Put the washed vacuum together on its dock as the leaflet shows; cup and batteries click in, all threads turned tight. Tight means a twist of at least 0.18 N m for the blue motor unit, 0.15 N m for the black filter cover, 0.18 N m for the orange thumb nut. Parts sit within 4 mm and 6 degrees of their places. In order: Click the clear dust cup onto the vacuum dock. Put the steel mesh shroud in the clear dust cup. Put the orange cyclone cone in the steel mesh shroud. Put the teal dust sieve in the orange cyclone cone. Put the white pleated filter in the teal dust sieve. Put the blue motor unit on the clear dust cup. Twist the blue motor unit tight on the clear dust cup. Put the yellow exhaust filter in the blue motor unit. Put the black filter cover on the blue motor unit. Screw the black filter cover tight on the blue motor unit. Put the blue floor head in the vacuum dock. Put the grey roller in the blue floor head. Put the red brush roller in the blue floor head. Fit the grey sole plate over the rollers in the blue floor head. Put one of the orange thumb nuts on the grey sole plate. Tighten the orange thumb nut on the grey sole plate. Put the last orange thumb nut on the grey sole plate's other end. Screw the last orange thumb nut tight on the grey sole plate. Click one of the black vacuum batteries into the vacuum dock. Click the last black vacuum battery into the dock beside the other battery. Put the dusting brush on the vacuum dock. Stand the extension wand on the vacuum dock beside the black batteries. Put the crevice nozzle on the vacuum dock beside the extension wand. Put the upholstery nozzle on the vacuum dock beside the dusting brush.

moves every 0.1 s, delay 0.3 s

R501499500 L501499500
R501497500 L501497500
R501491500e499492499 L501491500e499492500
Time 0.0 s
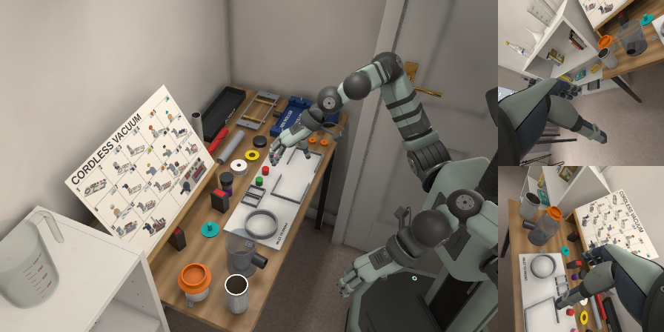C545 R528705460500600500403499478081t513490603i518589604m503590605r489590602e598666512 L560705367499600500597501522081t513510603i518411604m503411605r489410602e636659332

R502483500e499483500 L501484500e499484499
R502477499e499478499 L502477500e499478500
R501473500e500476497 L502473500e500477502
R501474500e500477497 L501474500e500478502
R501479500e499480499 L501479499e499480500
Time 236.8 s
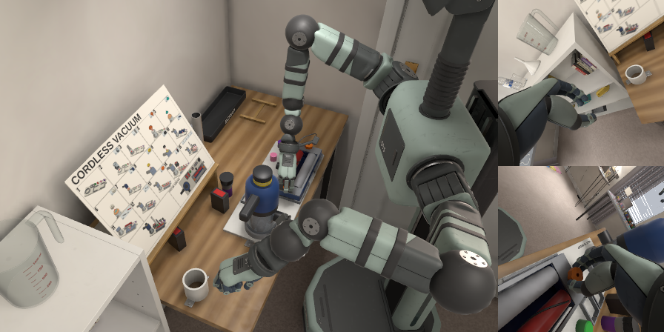C545 R530755480496600501480500402019t511521604i520552605m506554605r491536546e537641518 L493695359500600501600500501026t513480605i520442606m506442605r491466555e578640330

R500500501501537500500t503515496
R500501502501531500500
R500501502500522500500
R500500502500511501500
R501500502500504501500
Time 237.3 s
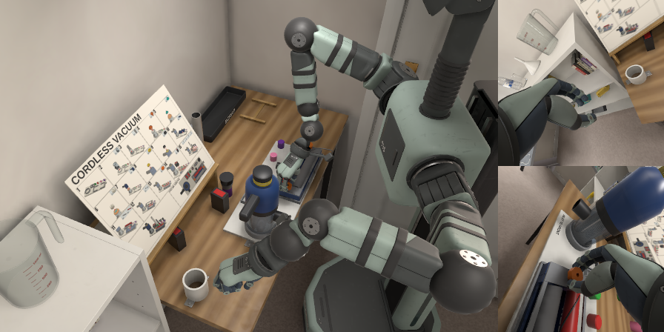C545 R530755480497600503421500438019t511521604i520552605m506554605r491536546e536643518 L493695359500600501600500501026t513480605i520442606m506442605r491466555e578640330

R501501502500501500500
hold
hold
Rt502511498i499496499m499493498
Rt501504499i500499499m500498499
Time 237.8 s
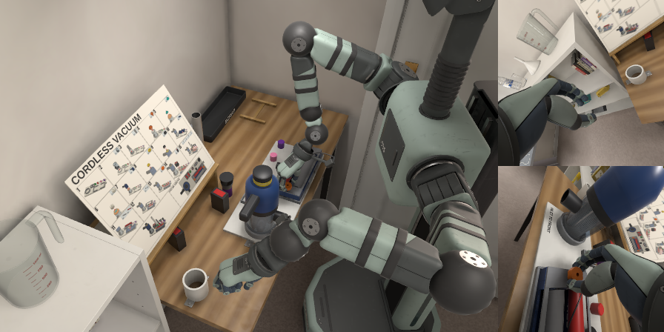C545 R530755480497600503413499451019t512521604i521552605m506554605r491536546e535642512 L493695359500600501600500501026t513480605i520442606m506442605r491466555e578640330

Rt500499500i500501500m500501500
hold
Rt500499500i500501500m500501500
R501500501t500499500i500501500m500501500
Rt500497500i500503500m500503500
Rt500495500i500508500m500507500r500499503
Rt500496500i499507500m500505500r500498505
Rt500499500r500498506
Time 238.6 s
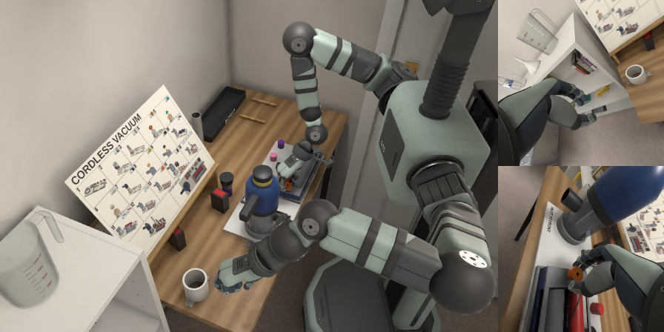C545 R530755480497600504413500451024t512519604i521555605m506556605r491536546e535642512 L493695359500600501600500501026t513480605i520442606m506442605r491466555e578640330

R500499503r500499505
R494499515499500498500r500499504
R487499523498500497500
R487499508498500498500r500500502
R493500487
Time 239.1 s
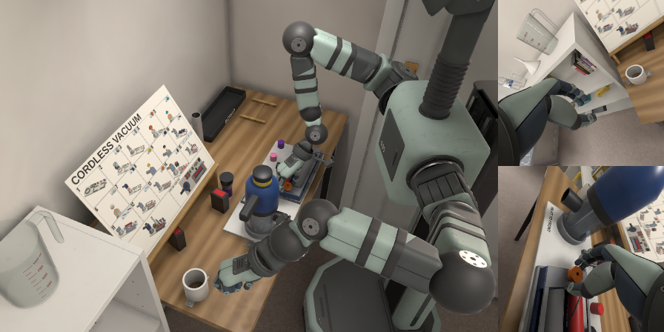C545 R529755481497600504413500451034t512516604i520562605m506562606r491534552e535642512 L493695359500600501600500501026t513480605i520442606m506442605r491466555e578640330

R504500473
R514499470
R523499477t505503501m499500500
R525498487t511509501
R519500505t506507500
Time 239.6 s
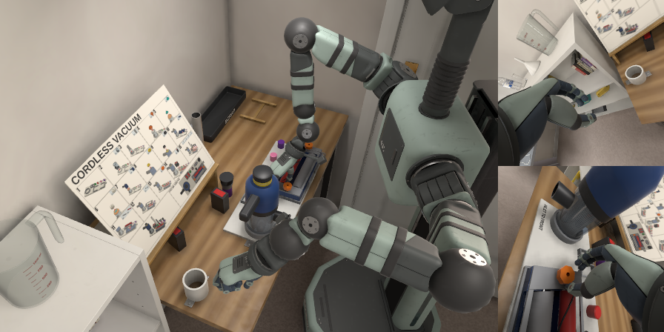C545 R525755481500600502413501450035t508514604i520562605m506562606r491534555e535640510 L492695360500600500600500501026t513480605i520442606m506442605r491466555e578640330

R509500520t501502500
R497500529
R488500531
R481501526
R479501514m500496499
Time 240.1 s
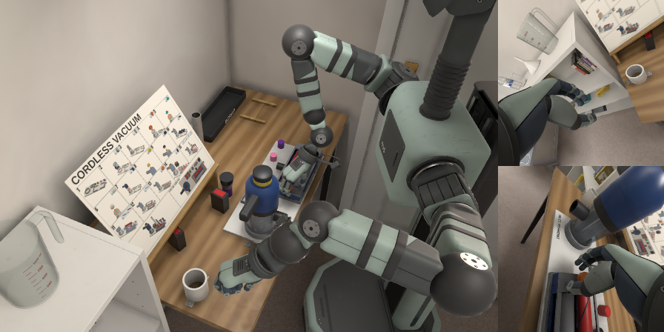C545 R534755478501600502413501451032t514517605i520562605m505562606r491534555e534643512 L493695359500600501600500501026t513480605i520442606m506442605r491466555e578640329

R484500495i499496500
R491499481i500499501m500500499
R503499473
R514499471m500501500
R523499477
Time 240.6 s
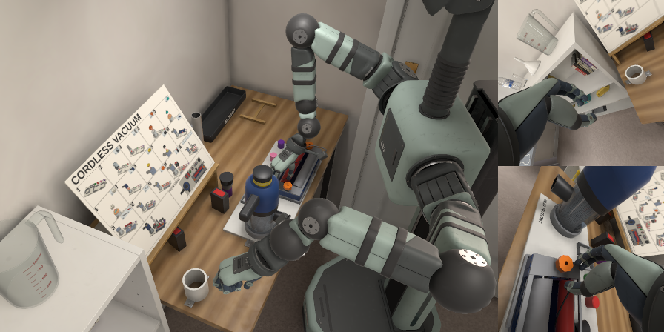C545 R525755486501600501413501450032t513517605i520562605m505562605r491534555e537641518 L493695360500600500600500501026t513480605i520442606m506442605r491466555e578640330

R526499486t512508500i500500499
R519500504t507507499
R509500519t501502500
R497500529t499500500
R488500531t498499500
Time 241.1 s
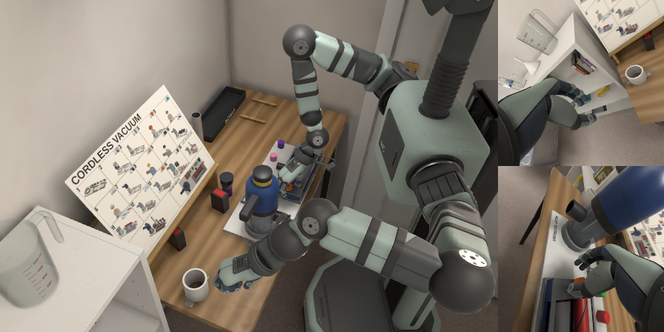C545 R532755474501600502413501450034t512515605i520562606m505562605r491534555e534641505 L493695359500600501600500501026t513480605i520442606m506442605r491466555e578640330

R481501526t499499500m499495499
R479501515m499495499
R484500496i499496500m500499500
R491499480i500499500
R503499472
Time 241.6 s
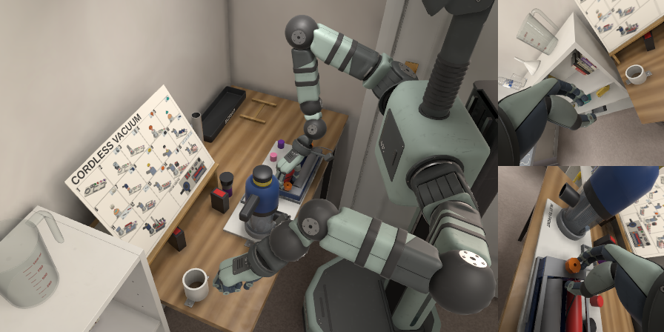C545 R529755486501600501413501450035t513517604i521565605m505563605r491534555e537642522 L493695359500600501600500501026t513480605i520442606m506442605r491466555e578640329

R514500472
R523499477
R526498486t512509501
R519500505
R509500519t502502500
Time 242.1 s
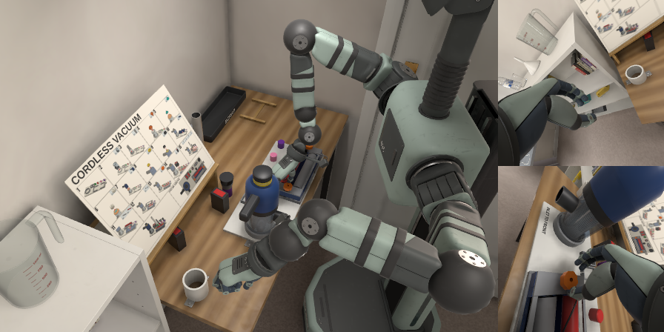C545 R527755478501600502413502450040t502509604i520562605m505562605r491534555e535641509 L492695360500600500600500501026t513480605i520442606m506442605r491466555e578640330

R497500529t499500500
R488500531t499499500
R482501526m499495499
R480501514i498495500m499496499
R484500496m500499500
